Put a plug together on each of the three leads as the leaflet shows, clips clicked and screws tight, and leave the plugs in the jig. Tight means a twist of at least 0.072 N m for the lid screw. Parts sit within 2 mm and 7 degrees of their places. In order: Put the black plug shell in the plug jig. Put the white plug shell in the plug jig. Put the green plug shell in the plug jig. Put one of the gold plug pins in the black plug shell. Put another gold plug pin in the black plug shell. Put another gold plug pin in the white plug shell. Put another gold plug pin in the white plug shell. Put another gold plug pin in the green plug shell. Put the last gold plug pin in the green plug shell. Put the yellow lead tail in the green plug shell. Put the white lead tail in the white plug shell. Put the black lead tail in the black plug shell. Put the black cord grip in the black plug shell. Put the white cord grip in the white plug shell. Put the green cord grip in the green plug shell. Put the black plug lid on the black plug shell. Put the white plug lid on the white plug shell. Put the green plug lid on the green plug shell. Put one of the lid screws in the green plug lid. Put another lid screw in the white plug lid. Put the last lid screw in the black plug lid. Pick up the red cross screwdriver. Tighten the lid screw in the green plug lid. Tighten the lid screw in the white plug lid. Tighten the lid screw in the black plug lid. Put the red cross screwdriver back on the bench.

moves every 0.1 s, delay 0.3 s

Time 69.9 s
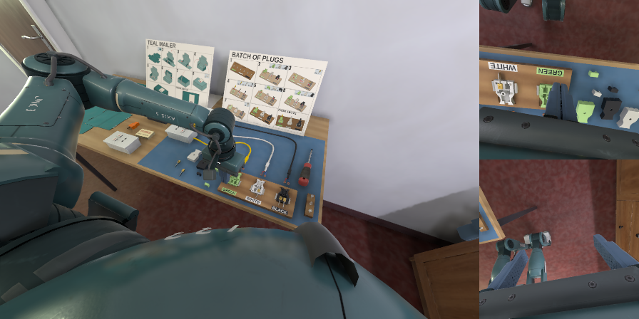C549 R609572266500600499591500460110e623509192 L491609323499600500413499549000e417533330 E523549

L526507489500496500500
L514511494
L504510498
L500505500500500499500
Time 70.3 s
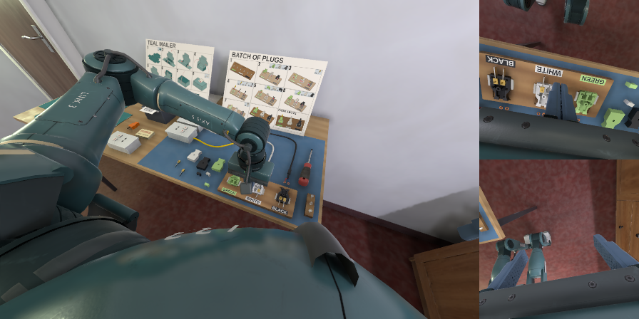C549 R609573266500600500591500460110e622509193 L508610316500600501409499541000e437534336 E523549

hold
hold
L500503500
L500505500
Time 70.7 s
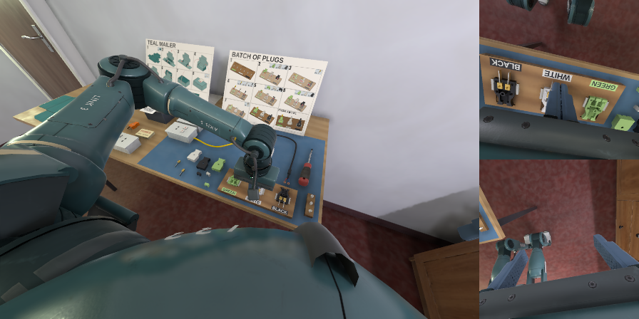C549 R609572266500600500591500460110e623509192 L511613315500600501408499540000e442536337 E523549

L500505500
L500505500
L500505500
L500505500
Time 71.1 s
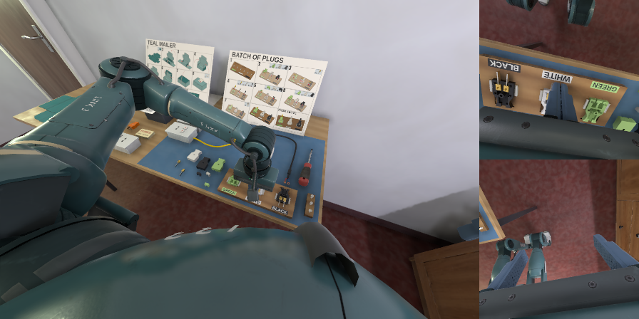C549 R609572266500600500591500460110e623509192 L511614315500600500408500540000e442537337 E523549

hold
hold
hold
L500500501500500500510
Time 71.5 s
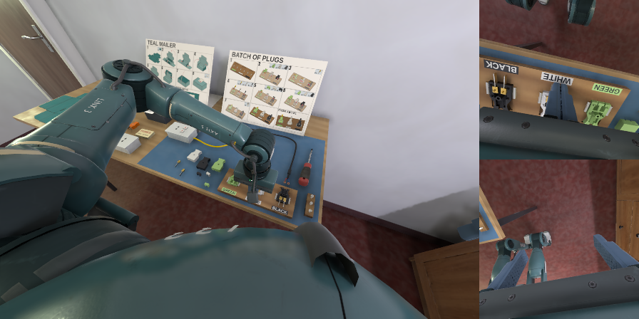C549 R609572266500600500591500460110e623509192 L511616315500600501408500540000e442538337 E523549

L500500501500500500506
hold
hold
hold
hold
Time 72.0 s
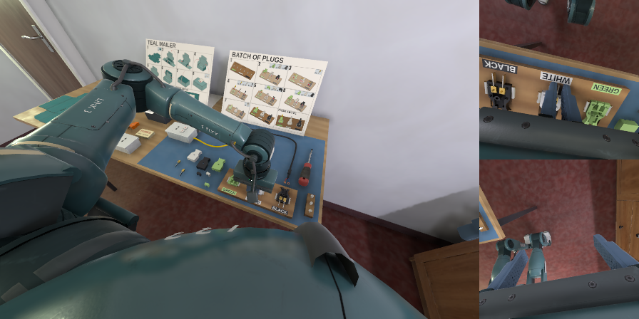C549 R609572266500600500591500460110e623509192 L510616315500600501408500540004e442538337 E523549

L499496500
L500489499
L493484502
L479485508500499500500
L464490514
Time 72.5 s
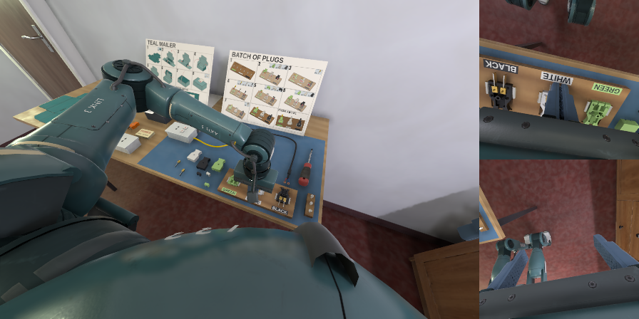C549 R609572266500600500591500460110e623509192 L510615315500600501408500540003e442538337 E523549

L454496518500499500500e447492487
L448499520500499500510
L447500520500498500500
L446501520
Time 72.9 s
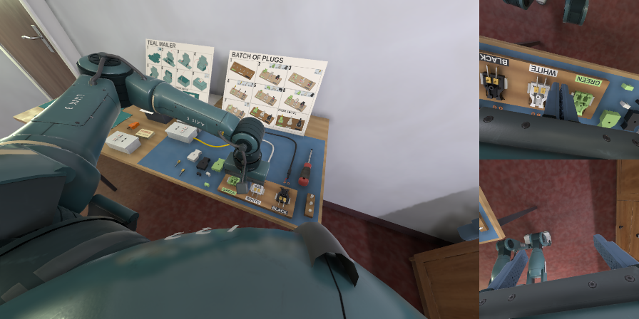C549 R609572266500600500591500460110e623509192 L502610318500600501408500539003e432535335 E523549

L446501520500499501500
L447500520500499501500
L446500521500498501500
L446500521
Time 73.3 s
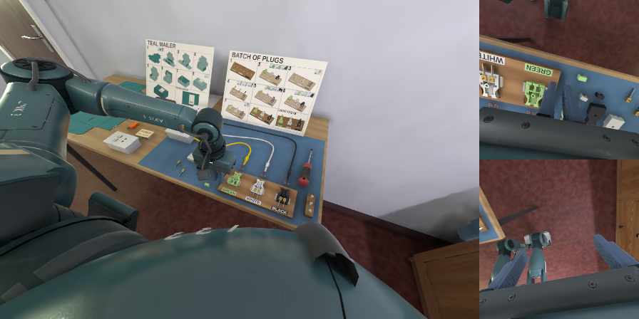C549 R609573266500600500591500460110e623509192 L480610327501600500407500537013e407535325 E523549

L447500520500499500500
L450500519500498500500
L456501516
L469504512
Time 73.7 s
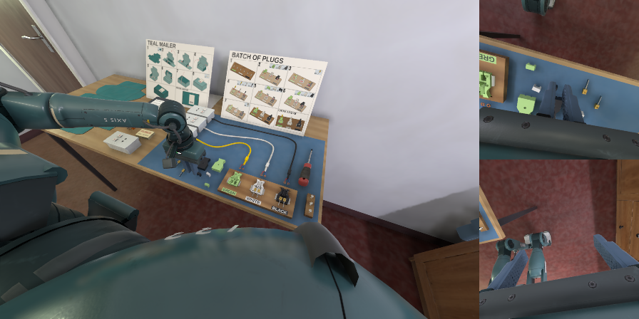C549 R609573266500600500591500460110e623509192 L457610336500600500407500536013e389537310 E523549

L483509507
L493510503
hold
hold
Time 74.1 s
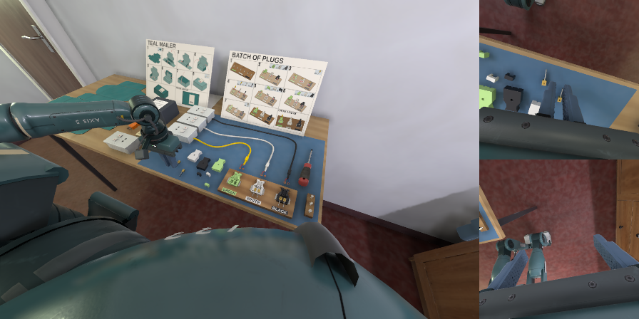C549 R610573266500600500591500460110e623509193 L439611343501600500406501534013e381538298 E523549

L500500500
hold
L501502503
L504505508
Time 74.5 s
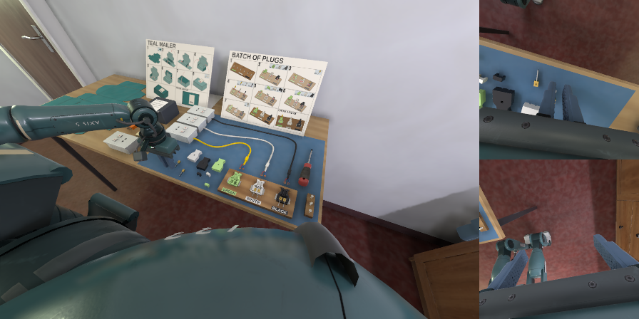C549 R609573266500600500591500460110e623509192 L437613344500600500406500534013e381539298 E523549

L505507510
L505508510
L503508507
L502509504
L501508502
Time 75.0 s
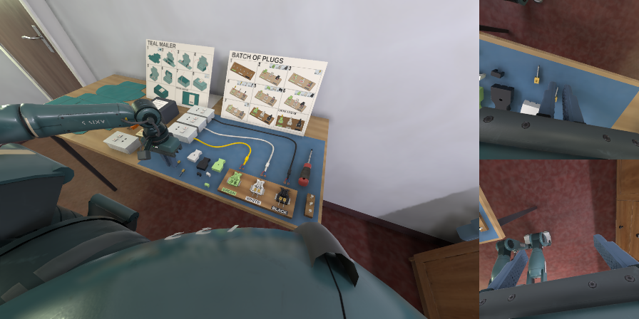C549 R609573266500600500591500460110e623509192 L439615347500600500406500534013e382538301 E523549

L501506501
L500504501
hold
hold
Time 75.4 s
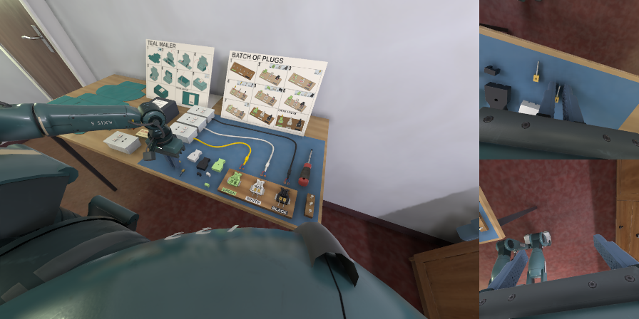C549 R609573266500600500591500460110e623509192 L440619349500600500406500534013e384539303 E523549

L500500500500500500487
hold
hold
hold
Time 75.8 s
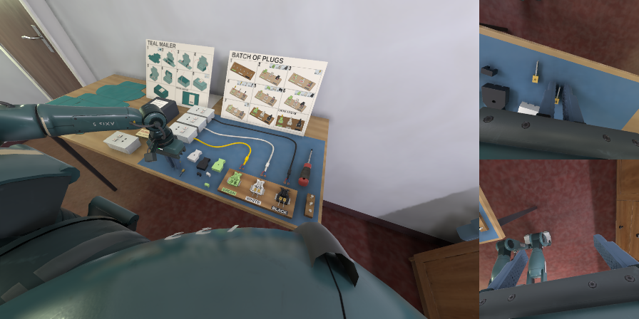C549 R609573266500600500591500460110e623509192 L440620349500600500406500534013e385539304 E523549

hold
hold
L500499500
L500492500
L502484499
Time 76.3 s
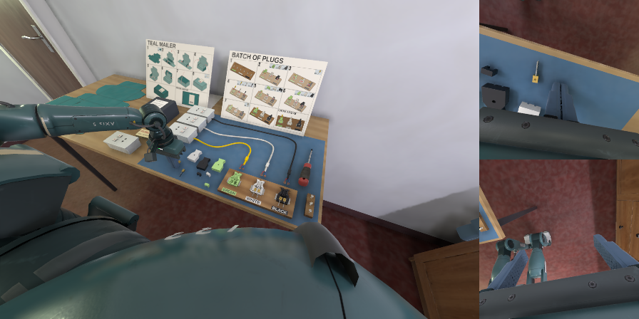C549 R609573266500600500591500460110e623509192 L440620349500600500406500534000e385539304 E523549

L509477496
L518476491500501500500
Re500501500 L532483485e509493513
L544493479500502501500e518491524
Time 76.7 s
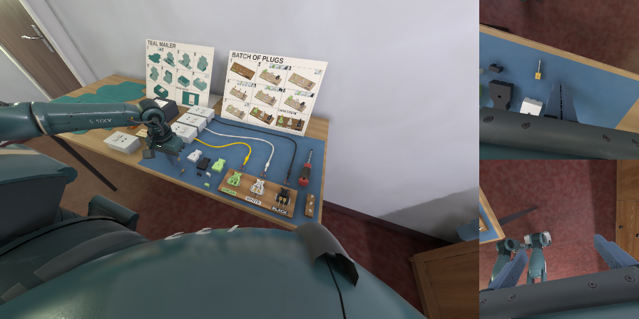C549 R609573266500600500591500460110e623509193 L440615348500600500406500534000e384539303 E523549

L549498477
L550500476500502500500
L551500476
L551500476499502499500
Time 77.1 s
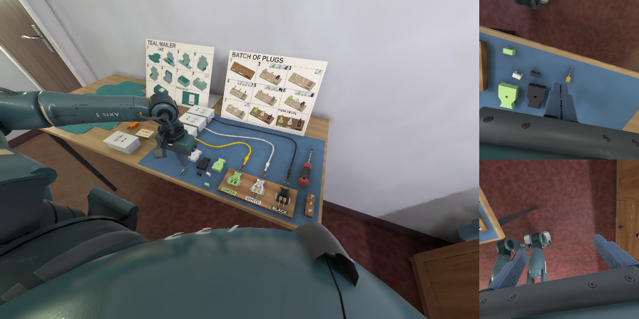C549 R609573266500600499591500460110e623509192 L455609341499600501407499536000e388536308 E523549

L551500476e544494532
L548501477500501499500
L543501480500502500500
L535503483
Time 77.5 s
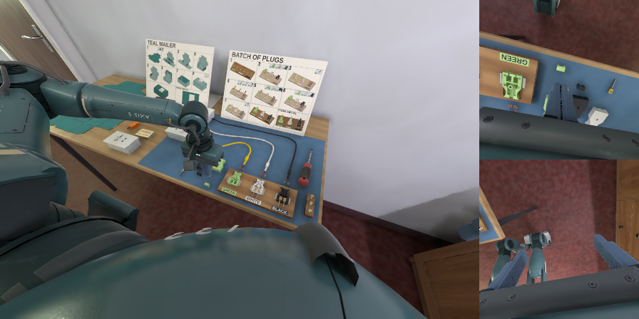C549 R609572266500600500591500460110e623509192 L476609331500600500408499538000e402534322 E523549

L522508490
L509512496500500499500
L502509499
L500503500
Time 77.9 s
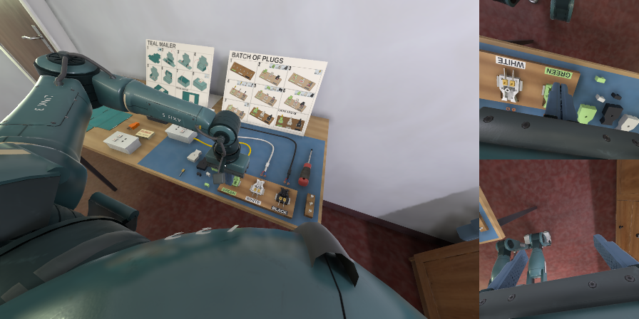C549 R609573266500600499591500460110e623509193 L493610323499600500408499540000e420534332 E523549

hold
hold
L500502500
L500505500
L500506500
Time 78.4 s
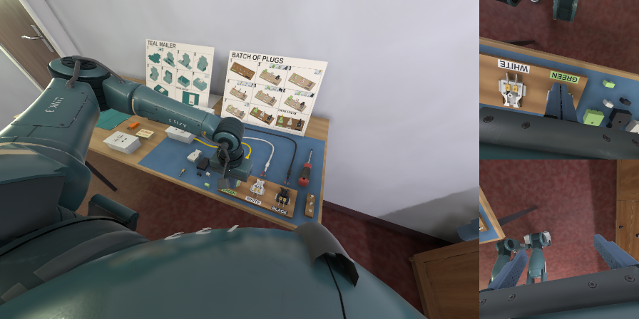C549 R609573266500600500591500460110e623509193 L494613322500600500408500540000e423535333 E523549

L500505500
L500504500
L500504500
hold
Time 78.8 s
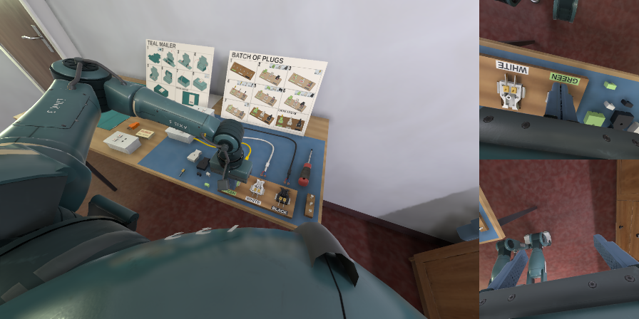C549 R609573266500600500591500460110e623509192 L494615322500600500408500540000e423536333 E523549

L500501500
hold
hold
L500500500500500500510
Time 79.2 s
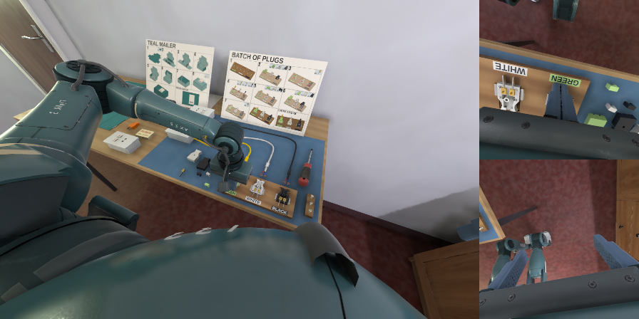C549 R609573266500600500591500460110e623509193 L494616322500600500408500540000e424537333 E523549

L500500500500500500506
L500496500
L500489500
L493485502
L480486504500499500500e477490490
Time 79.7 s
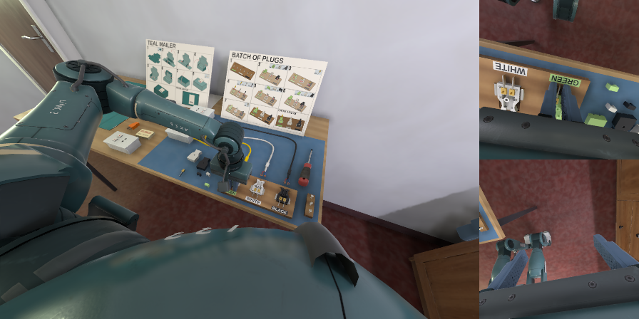C549 R609573266500600500591500460110e623509192 L494616322500600500408500540005e424537333 E523549

L466490507500498500500e463492483
L455496509500498500500e453498475
L448499511500497500510
L445501511499497501500
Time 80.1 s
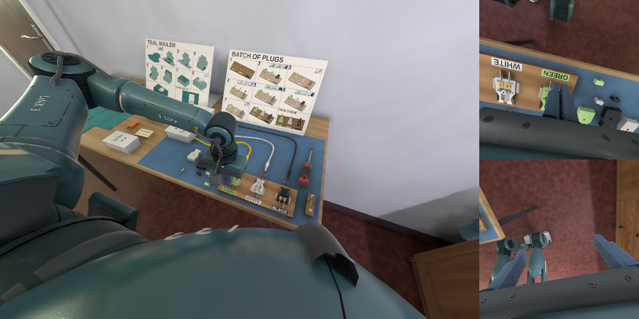C549 R609572266500600500591500460110e623509192 L488609323500600501408500539003e419533331 E523549

L445500511500497501500
L446500511
L450500510500498501500
L457501509500497501500
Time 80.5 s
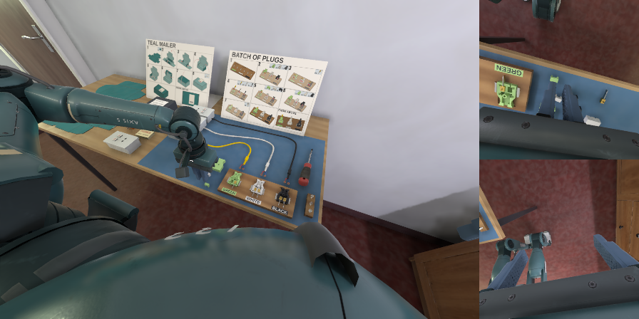C549 R609573266500600500591500460110e623509192 L467610328500600500406500535013e398534318 E523549

L469504506
L482510504
L494510502500500500500
L499505500
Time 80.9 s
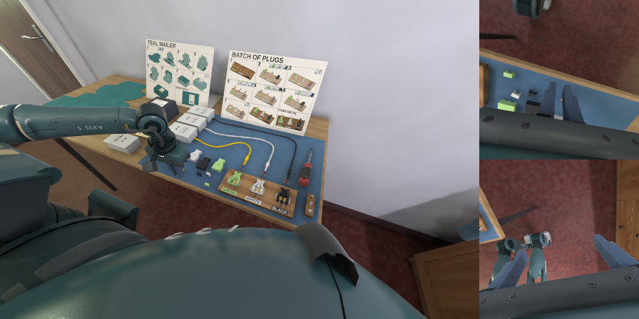C549 R609573266500600500591500460110e623509192 L447610332500600500405500532013e382538301 E523549

L500501500
hold
hold
L502504505
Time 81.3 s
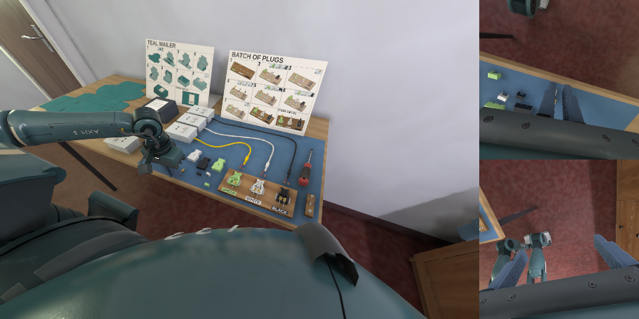C549 R609573266500600500591500460110e623509192 L444613333500600500405500532013e381539297 E523549

L504507510
L504508512
L504508510
L502508506
L501508503
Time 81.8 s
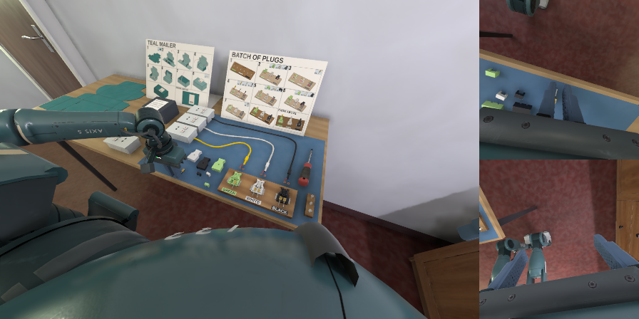C549 R609573266500600500591500460110e623509193 L445614335500600500405500532013e382538300 E523549

L501507501
L500505501
L500503500
hold
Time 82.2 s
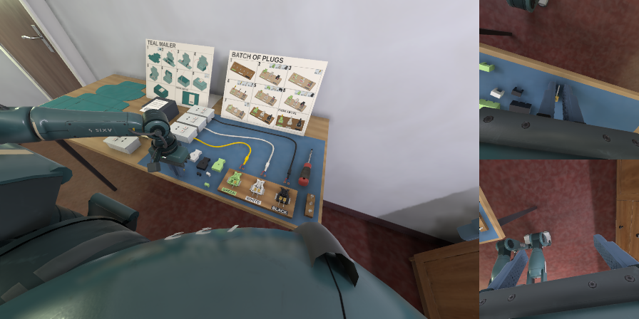C549 R609573266500600500591500460110e623509192 L446618338500600500405500532013e384538303 E523549

hold
hold
L500500500500500500487
hold
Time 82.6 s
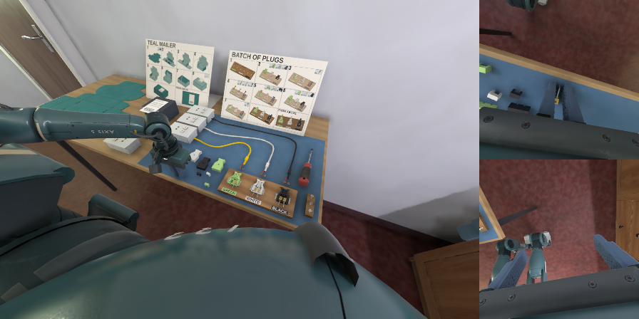C549 R609573266500600500591500460110e623509192 L446619338500600500405500532013e384539303 E523549

hold
hold
L500496500
L500489500
L505481499
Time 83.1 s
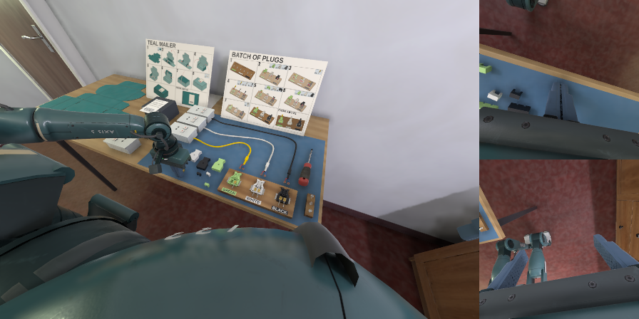C549 R609573266500600500591500460110e623509192 L446619338500600500405500532001e384539303 E523549

L512475496500501500500
Re500500499 L525477492500502500500e510492514
L540488488500502500500
L549496486500502500500
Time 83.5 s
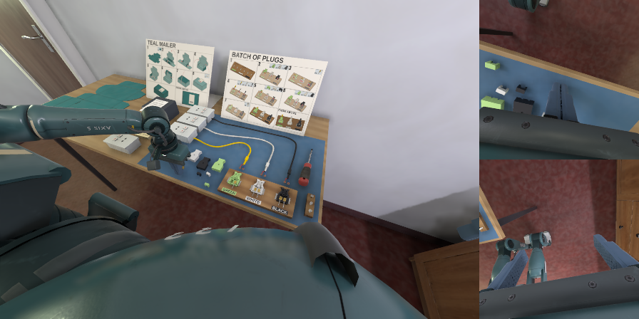C549 R609573266500600500591500460110e623509192 L448614338500600500405500532000e384538303 E523549

L552500484499503500500
L552500484500503500500
L552500483500503500500e547493536
L547500485500503499500e546494529
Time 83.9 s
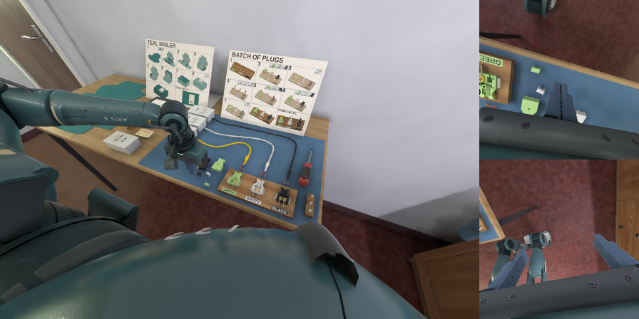C549 R609572266500600500591500460110e623509192 L464609332500600500406500535000e392535313 E523549

L541502487
L529506491500501499500
L515511495500501500500
L505510498
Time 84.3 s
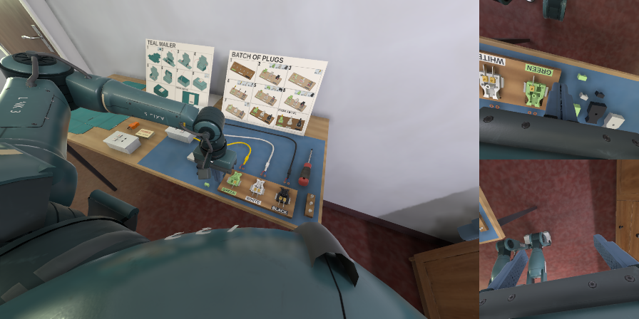C549 R609572266500600499591500460110e622509192 L485609325499600500408499539000e411532328 E523549

L501505500
hold
hold
hold
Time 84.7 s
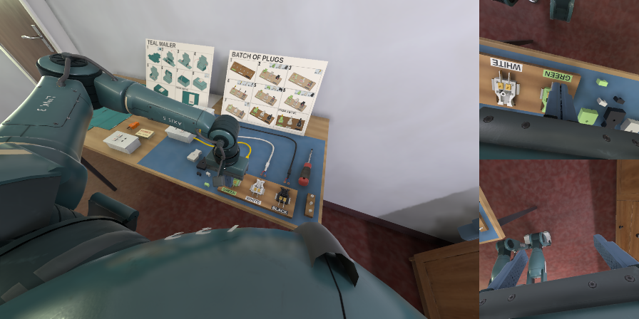C549 R609572266500600500591500460110e623509192 L491612323499600500408499540000e421534332 E523549

L500503500
L499505500
L499505500
L500505500
L500505500
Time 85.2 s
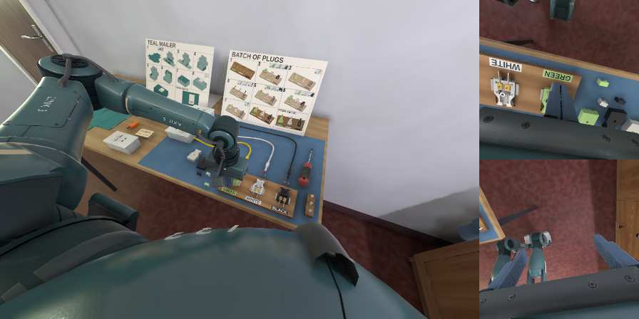C549 R609572266500600500591500460110e623509192 L491613323500600500408499540000e420534332 E523549

L500505500
hold
hold
hold
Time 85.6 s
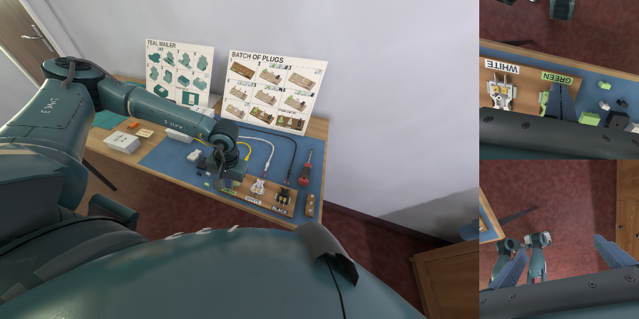C549 R609572266500600500591500460110e623509192 L491615323499600500408499540000e421536332 E523549

L500500500500500500510
L499500500500500500506
hold
hold
hold
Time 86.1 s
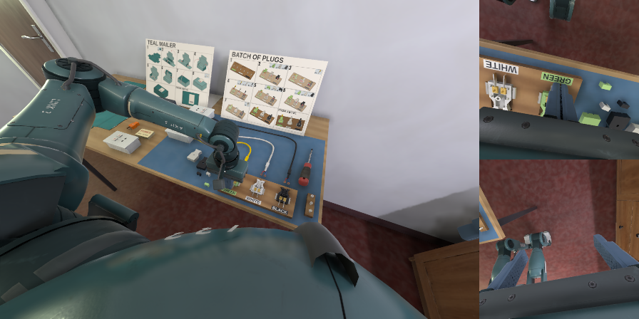C549 R609572266500600500591500460110e623509192 L491616323499600500408499540005e421536332 E523549

hold
L500496500
L501490500
L502486502500506500500
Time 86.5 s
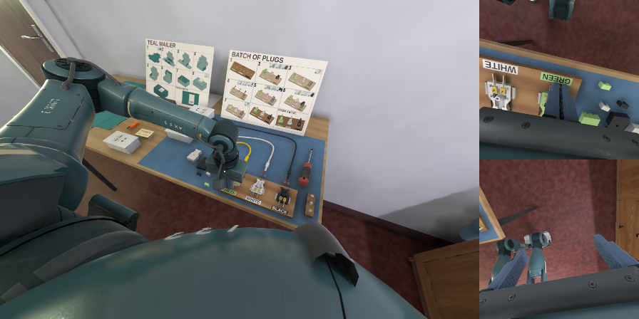C549 R609572266500600500591500460110e623509192 L491616323499600500408499540003e421536332 E523549

L503486506500516500500
L506489512500529500500e502492501
L508495516500542500500e507494502
L509499519500549500516e508495503
